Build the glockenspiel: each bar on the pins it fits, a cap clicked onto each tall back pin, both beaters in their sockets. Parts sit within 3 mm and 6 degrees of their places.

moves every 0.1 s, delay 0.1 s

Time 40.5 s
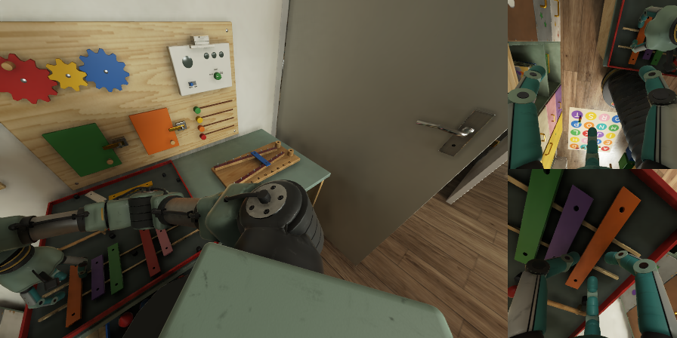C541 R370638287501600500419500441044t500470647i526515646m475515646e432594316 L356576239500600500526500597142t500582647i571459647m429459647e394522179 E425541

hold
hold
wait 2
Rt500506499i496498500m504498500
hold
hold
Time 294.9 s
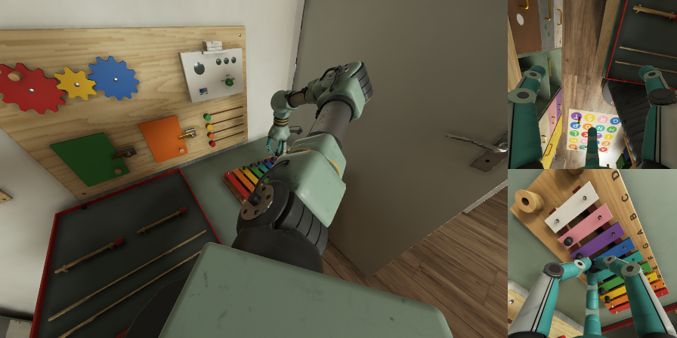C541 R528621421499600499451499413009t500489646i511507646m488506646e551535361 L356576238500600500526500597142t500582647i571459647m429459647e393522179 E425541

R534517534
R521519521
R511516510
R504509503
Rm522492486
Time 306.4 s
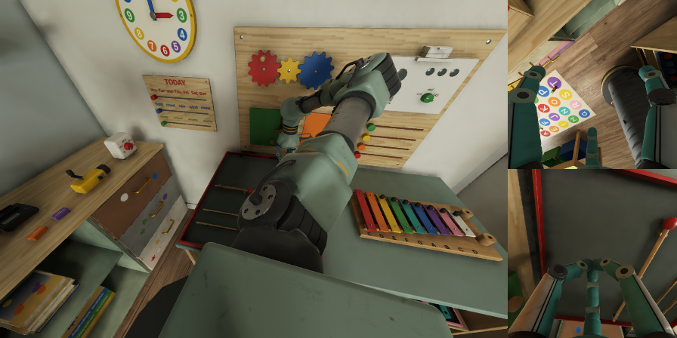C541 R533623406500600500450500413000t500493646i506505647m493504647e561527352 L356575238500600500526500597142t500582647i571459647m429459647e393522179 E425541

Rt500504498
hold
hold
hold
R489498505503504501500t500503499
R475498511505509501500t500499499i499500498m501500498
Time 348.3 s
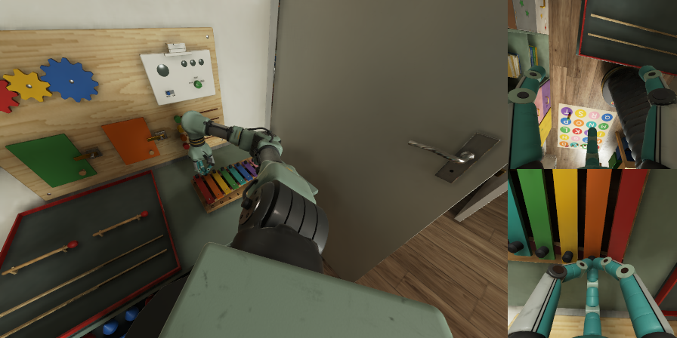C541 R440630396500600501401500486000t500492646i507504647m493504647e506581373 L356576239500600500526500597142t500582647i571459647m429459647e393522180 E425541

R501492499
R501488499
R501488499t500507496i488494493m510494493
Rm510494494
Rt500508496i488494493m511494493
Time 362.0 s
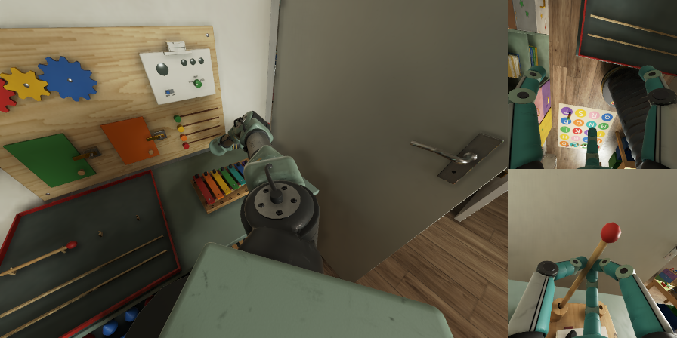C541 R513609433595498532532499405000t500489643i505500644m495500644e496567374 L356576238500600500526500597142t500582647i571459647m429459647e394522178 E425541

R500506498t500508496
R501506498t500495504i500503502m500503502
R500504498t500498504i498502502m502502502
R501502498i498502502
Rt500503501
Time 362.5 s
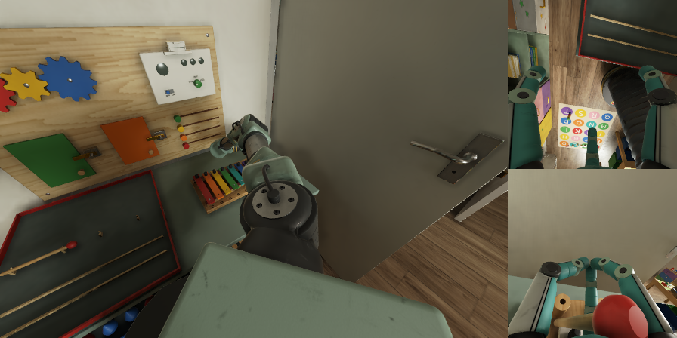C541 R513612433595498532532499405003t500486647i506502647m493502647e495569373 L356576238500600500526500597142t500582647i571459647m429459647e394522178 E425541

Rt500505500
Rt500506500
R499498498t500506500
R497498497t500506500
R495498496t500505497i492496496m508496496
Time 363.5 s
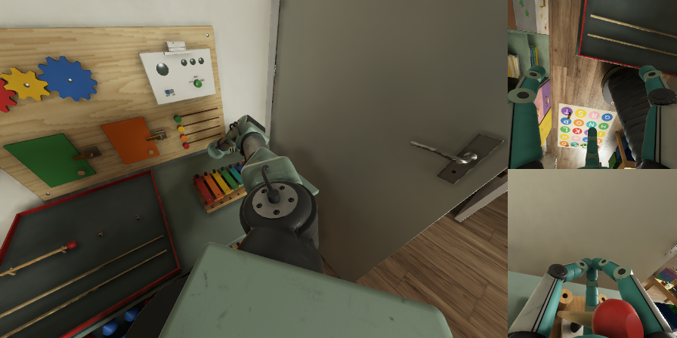C541 R510612432595498532532499405000t500492647i506503648m494503648e493569373 L356576238500600500526500597142t500582647i571459647m429459647e394522178 E425541

hold
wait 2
R500498497i494496496
R498499497
R496499497m506496496
R496500497
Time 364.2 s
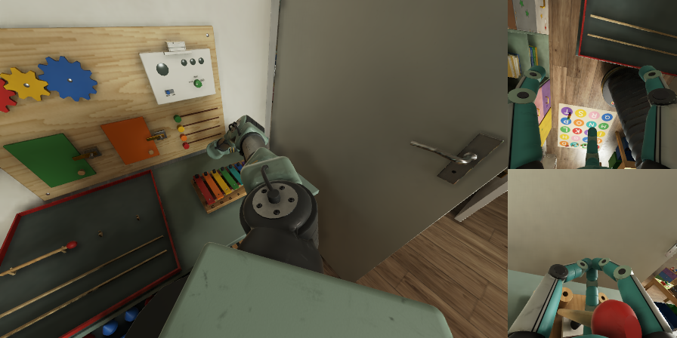C541 R509613432595498532532499405000t500492647i506503648m494503648e492570372 L356576238500600500526500597142t500582647i571459647m429459647e394522178 E425541

R496499496
R496499496
hold
hold
hold
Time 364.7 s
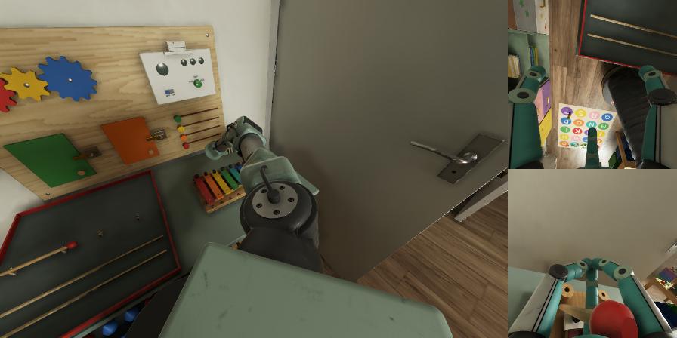C541 R508613431595498532532499405000t500492647i506503648m494503648e490570372 L356576238500600500526500597142t500582647i571459647m429459647e394522178 E425541

R501498498
Ri495496496
hold
R501498498500500501500t500502498i497498497m503498497
R501499498500501503500t500493499i506503499m494503499
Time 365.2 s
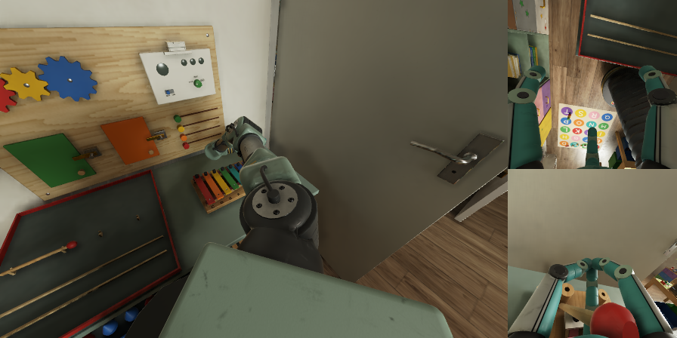C541 R508613431595498532532499405000t500492647i507503647m494503647e490570372 L356576238500600500526500597142t500582647i571459647m429459647e394522178 E425541

R502500497500502506500t500484499i515508499m485509499
R502501497499503508500t500483500i518510500m482510500
R503502496499504509500t500487500
R502502496499504510500i508505500m492505500
R502502496499505511500
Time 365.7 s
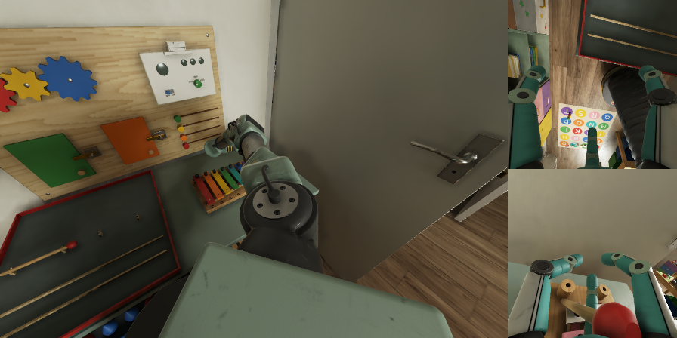C541 R508615431596508528528501404038t500474647i524513647m476513647e492568373 L356576238500600500526500597142t500582647i571459647m429459647e394522178 E425541

R502502496499505512500i500501500m500501500
R502502496499505512500
R501502496499505512500i499500500
R501503496499505513500
R500502496499505512500
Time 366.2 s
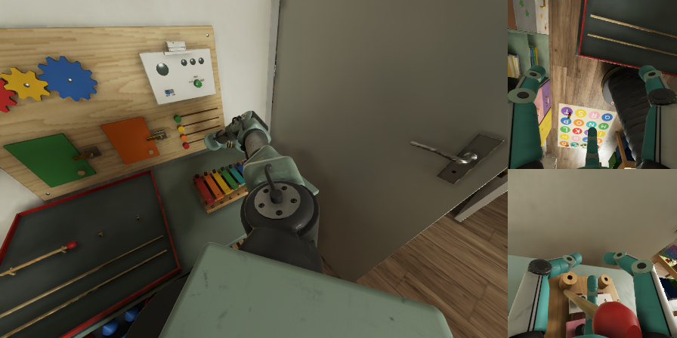C541 R509617430595525521520503402039t500473646i524514647m476514647e495566374 L356576238500600500526500597142t500582647i571459647m429459647e394522178 E425541

R500502496499504512500
R500501497499504510500
R500501497499504510500
R500501497499504508500
R500500497500503506500
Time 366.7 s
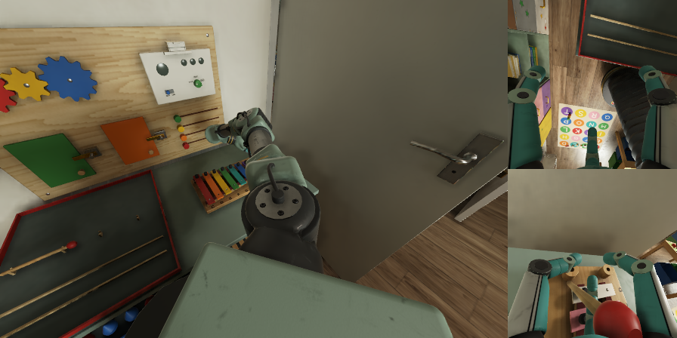C541 R508619429591539514514504401039t500473646i524513646m476514647e498564374 L356576238500600500526500597142t500582647i571459647m429459647e394522178 E425541

R501499498500501504500
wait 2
R501498498500500500500
hold
R500498498
R499499499499498502500
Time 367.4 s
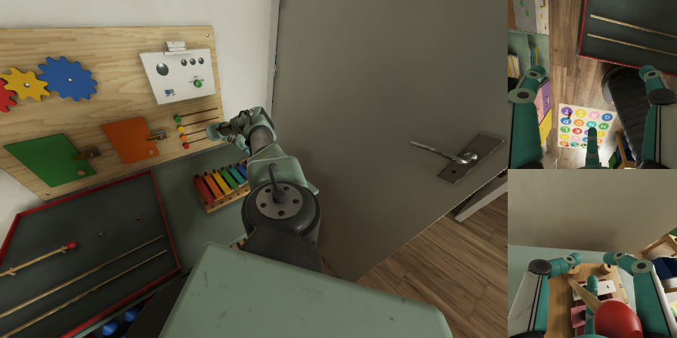C541 R508620428590542513513505401039t500473646i524513646m476514647e499563374 L356576238500600500526500597142t500582647i571459647m429459647e394522178 E425541

R498500499498497505500
R497500499497495507500
R496501499497494509500
R496501499497494509500
R496502499497493509500
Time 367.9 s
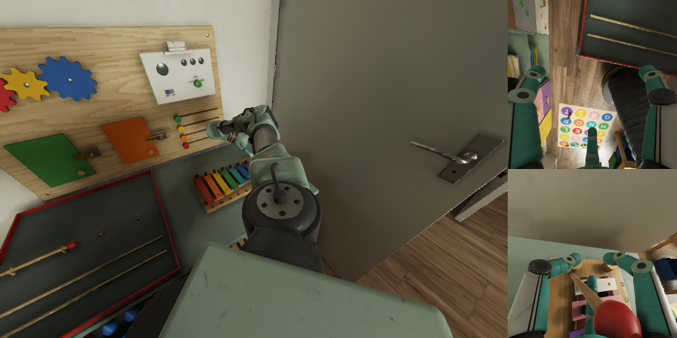C541 R506621429584551517519502402039t500473646i524513646m476514647e504561375 L356576238500600500526500597142t500582647i571459647m429459647e394522178 E425541

R496502499497493509500
R495501499497493510500
R495501499497494510500
R494501498496494510500
R495501498496493509500
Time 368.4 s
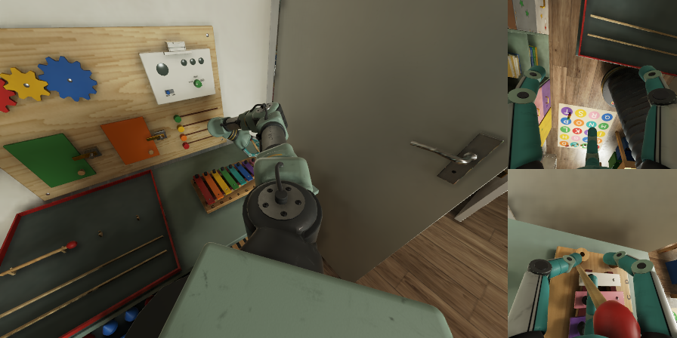C541 R504623429575562522528501404039t500473646i524513646m476514647e511559375 L356576238500600500526500597142t500582647i571459647m429459647e394522178 E425541

R495501498496493509500
R496500498497494509500
R496500498498495508500
hold
hold
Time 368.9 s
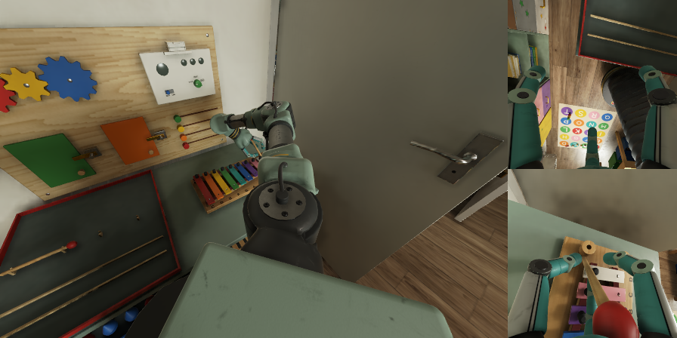C541 R501624429565571525535500406039t500473646i524513646m476514647e517558374 L356576238500600500526500597142t500582647i571459647m429459647e394522178 E425541

R500498499
hold
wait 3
R501499499
hold
hold
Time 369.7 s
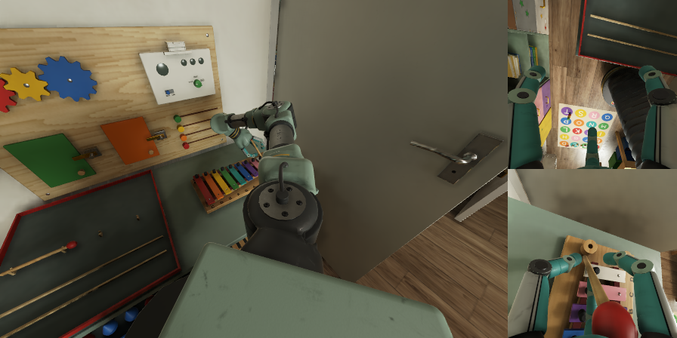C541 R501624429565572525536500407039t500473646i524513646m476514647e517558374 L356576238500600500526500597142t500582647i571459647m429459647e394522178 E425541

hold
R500499499500500501500t500501500i499500500m501499500
R500499499500499502500t500505500i496498500m504498500
R499499499500499503500
R499499499500499504500t500505500i496498500m504498500
Rt500505500i496498500m504497500
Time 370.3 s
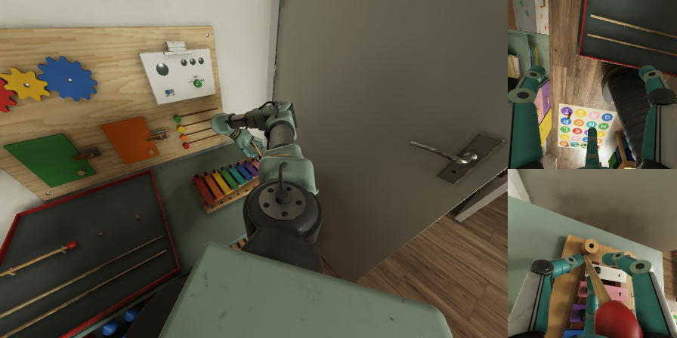C541 R501624429563573526536501407031t500477646i521512647m479512647e518558374 L356576238500600500526500597142t500582647i571459647m429459647e394522178 E425541

R500498499t500505500i496498500m504497500
Rt500505500i496498500m504497500
Rt500505500i496497500m505498500
Rt500505500i496497500m505498500
Rt500505500i496497500m505498500
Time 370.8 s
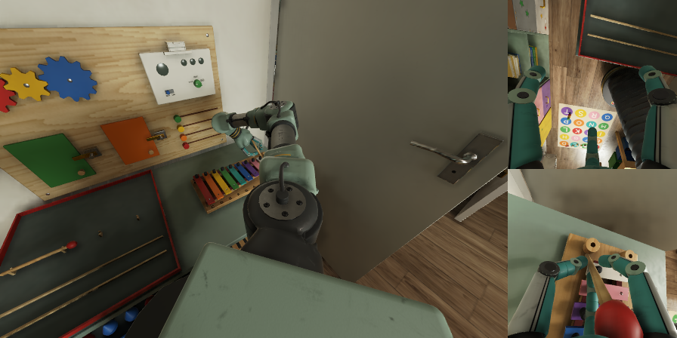C541 R501625429562574526537502407018t500485646i516509647m485509647e519558374 L356576238500600500526500597142t500582647i571459647m429459647e394522178 E425541

Rt500505500i496498500m505497500
Rt500505500i495498500m505497500
Rt500505500i495498500m505497500
Rt500501499i499500499m502499499
Rt500506496i492495495m509495494
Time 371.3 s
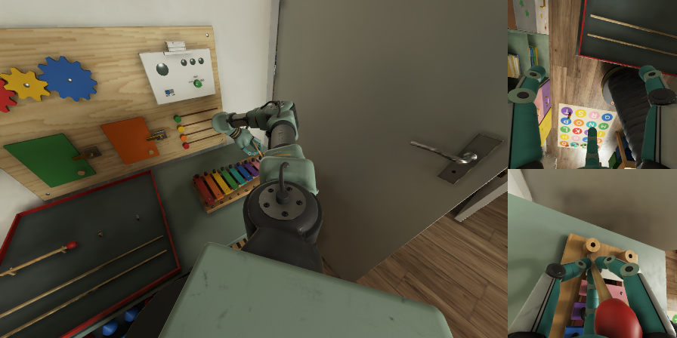C541 R501624429562574526537502407008t500490647i511507648m490506648e519558374 L356576238500600500526500597142t500582647i571459647m429459647e394522178 E425541

Rt500512493i485491490m516490489
Rt500516490i480488486m521488485
Rm519488487
Rt500515492
Rt500512494i483491490m516490490
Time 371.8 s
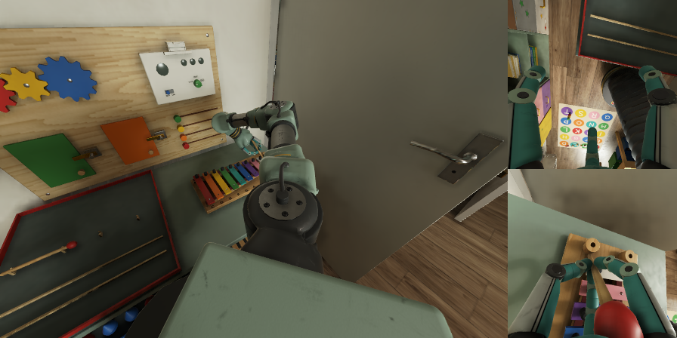C541 R501624429562574526537502407005t500492646i511505646m491505646e519558374 L356576238500600500526500597142t500582647i571459647m429459647e394522178 E425541

R501496499499500502500t500509495i486493492m513492492
R502491499498500505500
R505485500497500511500
R509480501495500516500t500510495
R513476503494500519500
R515474504493500520500
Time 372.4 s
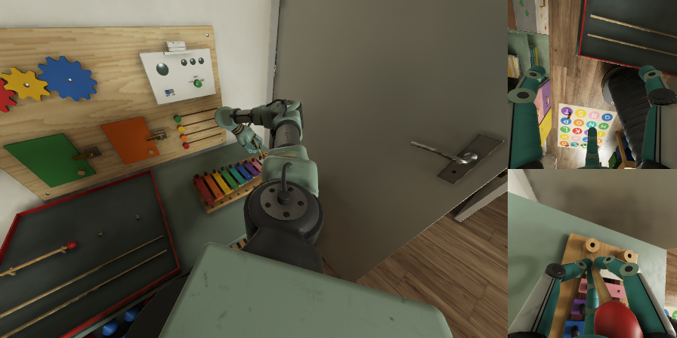C541 R502621430552582522536502407005t500491646i511505646m491505646e527556373 L356576238500600500526500597142t500582647i571459647m429459647e394522178 E425541

R518476507493500519500
R521480509494500518500
R522487511495500515500
R521493511497500511500
R516497508498500507500
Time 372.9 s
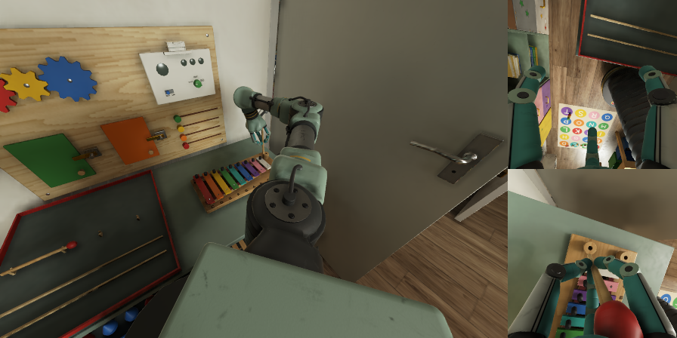C541 R509613433529595514536503407005t500491646i511505646m491505646e537556370 L356576238500600500526500597142t500582647i571459647m429459647e394522178 E425541

R511499505
hold
hold
hold
R501498499
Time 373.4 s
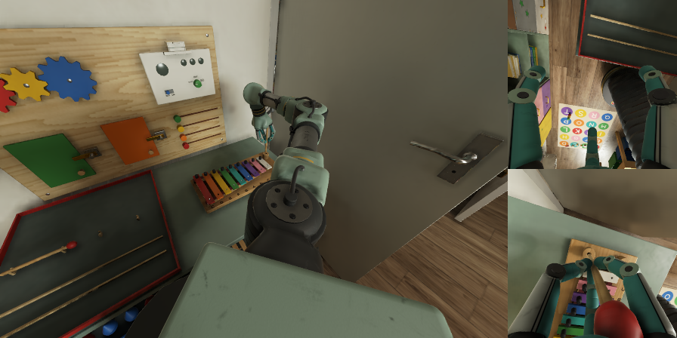C541 R512614435525596513535503407005t500491646i511505646m491505646e538556370 L356576238500600500526500597142t500582647i571459647m429459647e394522178 E425541

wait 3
R501501499
R501503499
R501505499
R501505498
R501506498i485493491
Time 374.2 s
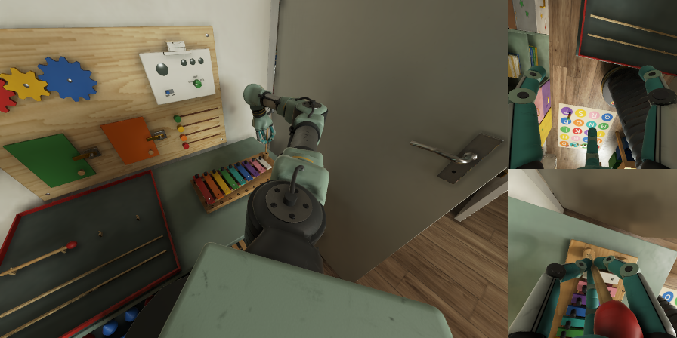C541 R512615435525596513535503407005t500491646i511505646m491505646e538556370 L356576238500600500526500597142t500582647i571459647m429459647e394522178 E425541

R501506498
R501506499
R500506499
R500506499
R500506499
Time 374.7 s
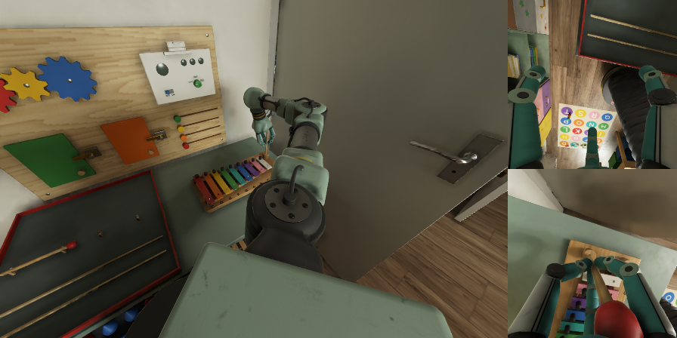C541 R512618435525596513535503407005t500491646i511506646m491505646e538557370 L356576238500600500526500597142t500582647i571459647m429459647e394522178 E425541

R501505499
R501505499
R501505498
R501506498
R501506498
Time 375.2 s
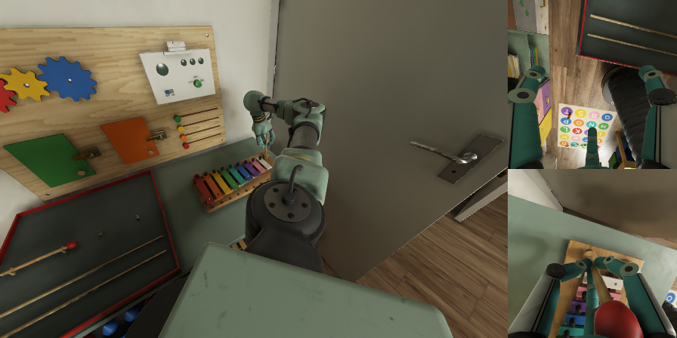C541 R512621435525596513536503407005t500491646i511506646m491505646e538557370 L356576238500600500526500597142t500582647i571459647m429459647e394522178 E425541

R501506499
R500505499
R500504499
R501498498t500511494i483492490m514492492
Rt500512493m514492491
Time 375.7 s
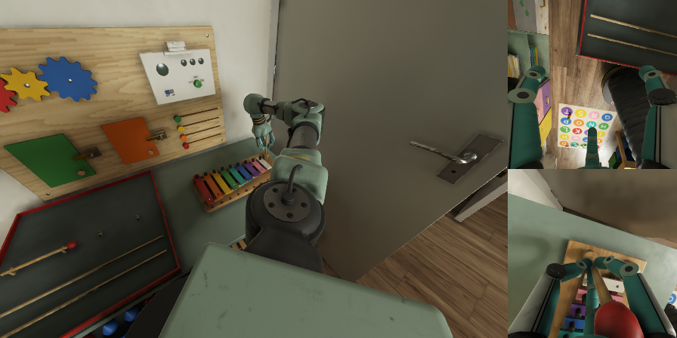C541 R512623436525596513535503407005t500491646i511505646m491505646e537557370 L356576238500600500526500597142t500582647i571459647m429459647e394522179 E425541

hold
R501498499
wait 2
Rt501508496i487494492m511494494
Rt501506497i489496494m508495496
Rt501504498i492497496m506496497
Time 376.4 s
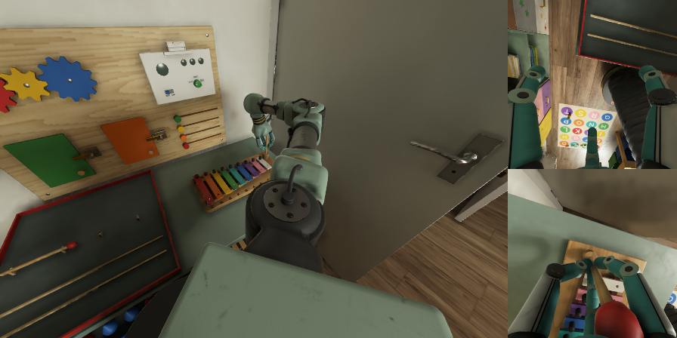C541 R512623435525596513535503407005t500491646i511506646m491506646e537557370 L356576238500600500526500597142t500582647i571459647m429459647e394522178 E425541

Rt501503498i493498496m504497498
Ri494498497m503498498
Rt501503499i495498498m503498499
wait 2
Rt500501499i497499498m502499499
Rt500500499i500500499m500500499
Rt500498500i501501500m499501500
Rt500497500i502501500m497501500
Rt500496500i503502500m496502500
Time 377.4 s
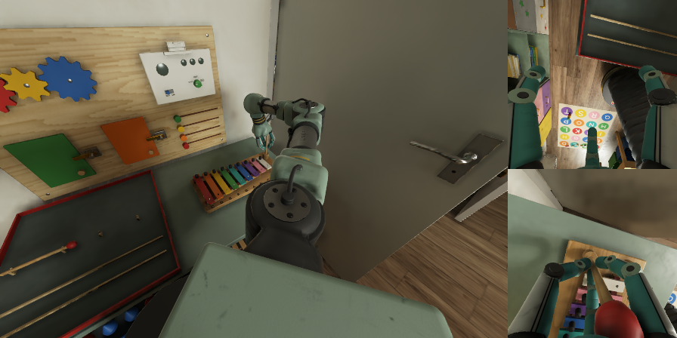C541 R512623435525596513535503407010t500488646i512507646m489507647e537557370 L356576238500600500526500597142t500582647i571459647m429459647e394522178 E425541

Rt500491500i507504500m493504500
Rt500484500i514508500m487508500
Rt500483500i514508500m486508500
Ri509506500
hold
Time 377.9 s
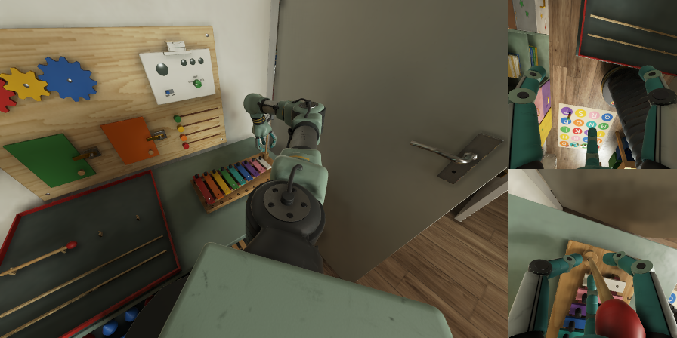C541 R512623435525596513535503407044t500470646i526515646m474515647e537557370 L356576238500600500526500597142t500582647i571459647m429459647e394522178 E425541

Ri501501500
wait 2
R501497498
R501496498
R502494497
R501490497
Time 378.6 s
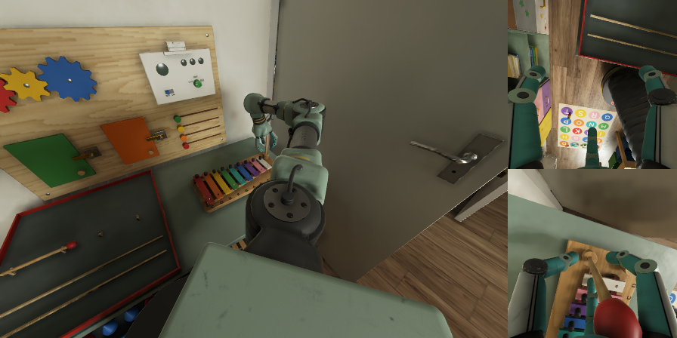C541 R512623435525596513536503407048t500468646i527516646m472516647e538557370 L356576238500600500526500597142t500582647i571459647m429459647e394522178 E425541

R501486498
R501479499
R501472499
R501463499
R500455499
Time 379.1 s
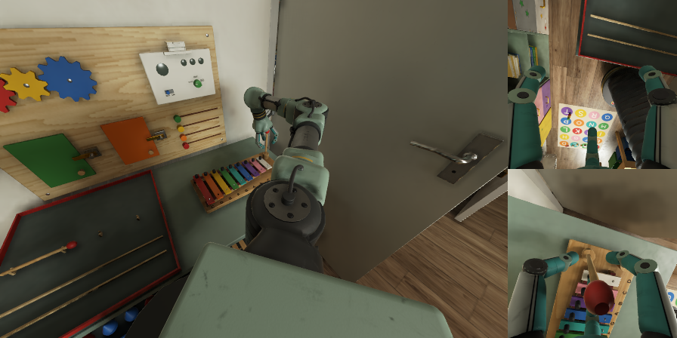C541 R513614435525596513535503407048t500468646i527516646m472516647e539556369 L356576238500600500526500597142t500582647i571459647m429459647e394522178 E425541

R500451499
R500449499
R500453499
R500460499
R501470499
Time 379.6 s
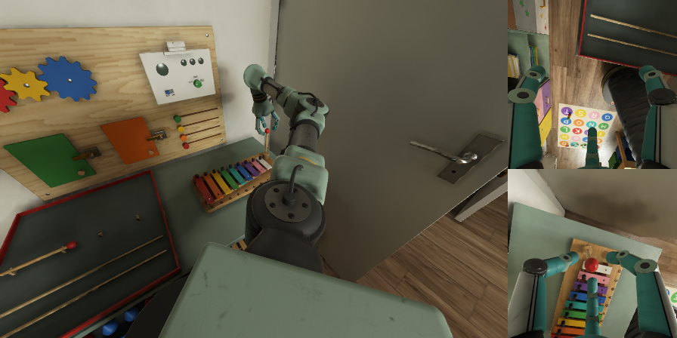C541 R512595435525596513536503407048t500468646i527516646m472516647e536554370 L356576238500600500526500597142t500582647i571459647m429459647e394522178 E425541

R501479499
R501486499
hold
hold
hold
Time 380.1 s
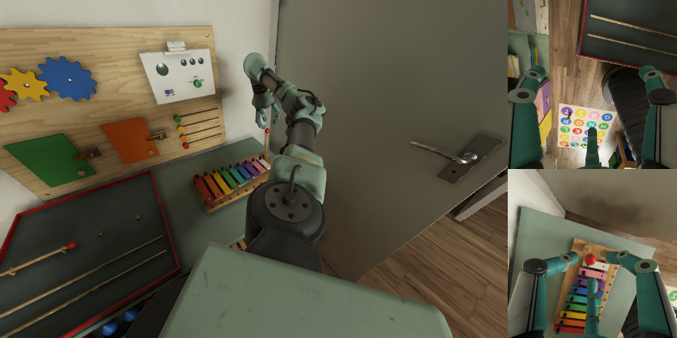C541 R512590435525596513535503407048t500468646i527516646m472516647e535553371 L356576238500600500526500597142t500582647i571459647m429459647e394522178 E425541

hold
R490501490t500504500i496497500m504498500
R478503481499500501500
R463506469499499502500t500504500m504498500
R453507462t500504500i496498500m504497500
R446509458498499503500t500504500i496498500m504497500
